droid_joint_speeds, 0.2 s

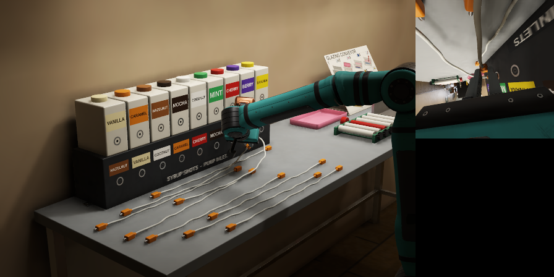R joints 1 3 109 -59 66 101, 707 -186 73, 19 -79 -58, 97 23 0, 14. Camera -175 1549 700, 49 -82 -30, -86 -51 -2

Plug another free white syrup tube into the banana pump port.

[0.24, -0.34, 0.35, -0.08, -1.29, -0.87, 1.00]
